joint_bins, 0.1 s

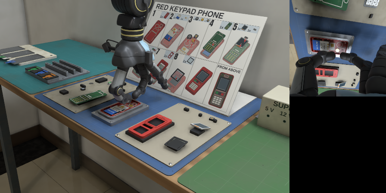R joints 15 47 -5 102 7 31 -10, 692 -231 38, 0 0 -100, 97 -25 0, 11, tips 0 -18 158, 30 123 158, 0 16 160, -30 124 157. Torso joints 583. Camera -11 -569 398, 84 36 -41, 40 -92 3

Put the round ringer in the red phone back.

121 127 125 129 132 129 140 26 128 126 128 128 128 128 128 130 128 128 128 128 128
